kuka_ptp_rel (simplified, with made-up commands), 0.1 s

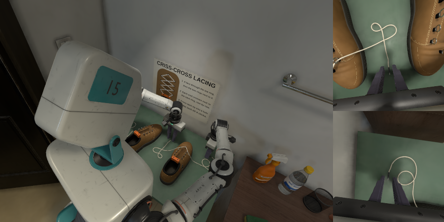R joints 87 9 -102 42 -83 80 -68, 619 -130 14, 0 0 -100, -98 -18 0, 26. L joints 94 19 -109 75 -81 75 61, 533 99 24, 0 0 -100, -12 99 0, 26. Torso joints 300. Base. Camera -52 -315 924, 56 46 -68, 70 -71 9

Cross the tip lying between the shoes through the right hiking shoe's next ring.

; hold
